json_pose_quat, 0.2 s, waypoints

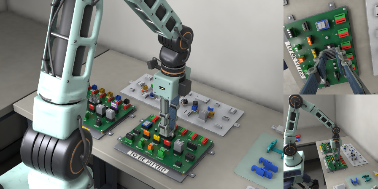R 418 -3 47, -1 0 -100, 100 5 -1, 25. Base. Camera -336 -493 749, 66 51 -55, 63 -78 3
{"arm": {"position": [0.418, -0.003, 0.047], "rotation": [0.003, -0.688, -0.726, 0.003], "gripper": 0.025}, "base": [0.000, 0.000, 0.000]}

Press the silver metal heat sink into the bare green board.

{"arm": {"position": [0.417, -0.002, 0.040], "gripper": 0.016}}
